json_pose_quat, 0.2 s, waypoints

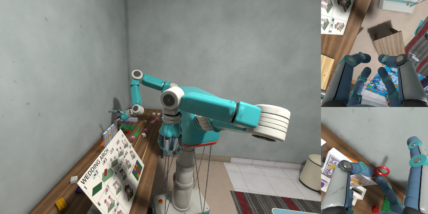R 518 -235 218, 81 -34 -48, -38 -92 0, 10, tips 0 -11 111, 76 0 122, 0 12 112, -75 0 122. L 286 412 359, 0 0 -100, -62 -79 0, 23, tips 0 18 123, 18 0 123, 0 -18 123, -18 0 123. Base. Camera 451 873 710, -24 -91 -33, -97 25 3
{"right": {"position": [0.518, -0.235, 0.218], "rotation": [0.100, 0.843, -0.168, 0.502], "gripper": 0.010, "thumb": [0.000, -0.011, 0.111], "index": [0.076, 0.000, 0.122], "middle": [0.000, 0.012, 0.112], "ring": [-0.075, 0.000, 0.122]}, "left": {"position": [0.286, 0.412, 0.359], "rotation": [0.002, -0.945, 0.328, 0.001], "gripper": 0.023, "thumb": [0.000, 0.018, 0.123], "index": [0.018, 0.000, 0.123], "middle": [0.000, -0.018, 0.123], "ring": [-0.018, 0.000, 0.123]}, "base": [0.000, 0.000, 0.000]}

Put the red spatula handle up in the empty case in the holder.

{"right": {"gripper": 0.000, "thumb": [0.000, -0.012, 0.111], "index": [0.077, 0.000, 0.122], "middle": [0.000, 0.011, 0.112]}, "left": {"thumb": [0.000, 0.019, 0.123], "index": [0.018, 0.000, 0.124]}}
